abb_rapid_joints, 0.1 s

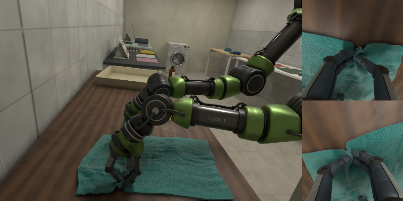R joints -13 29 62 -18 -54 -152, 697 -105 839, 0 0 -100, -99 17 0, 0, tips 0 -12 145, 12 5 146, -12 6 146. L joints -14 33 56 -17 -51 -154, 713 92 839, 1 0 -100, 99 11 1, 0, tips 0 14 145, 12 -3 146, -12 -3 146. Torso joints 661. Base. Camera 689 499 1249, -6 -93 -37, -99 3 10
T_ROB_R: MoveAbsJ [-13.3,29.3,61.8,-18.1,-54.4,-151.5], vmax, fine, tool0;
T_ROB_R: g_MoveTo 0.5;
T_ROB_R: Set_thumb [0.0,-12.0,145.0];
T_ROB_R: Set_index [11.5,5.4,146.1];
T_ROB_R: Set_middle [-11.5,5.7,146.2];
T_ROB_L: MoveAbsJ [-13.8,32.6,56.2,-16.6,-51.1,-153.9], vmax, fine, tool0;
T_ROB_L: g_MoveTo 0.0;
T_ROB_L: Set_thumb [0.0,13.5,144.9];
T_ROB_L: Set_index [11.5,-2.8,146.0];
T_ROB_L: Set_middle [-11.5,-2.5,146.1];
Set_torso [661.0];
Set_base [0.0,0.0,0.0];

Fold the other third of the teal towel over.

T_ROB_R: MoveAbsJ [-13.3,28.8,62.6,-18.0,-54.9,-151.7], vmax, fine, tool0;
T_ROB_R: g_MoveTo 0.0;
T_ROB_R: Set_thumb [0.0,3.8,137.6];
T_ROB_R: Set_index [11.5,-6.4,140.2];
T_ROB_R: Set_middle [-11.5,-6.4,140.8];
T_ROB_L: MoveAbsJ [-13.8,32.1,57.2,-16.5,-51.8,-154.1], vmax, fine, tool0;
T_ROB_L: Set_thumb [0.0,-1.5,138.4];
T_ROB_L: Set_index [11.5,8.3,140.6];
T_ROB_L: Set_middle [-11.5,8.2,140.8];
Set_base [-0.2,0.0,0.0];
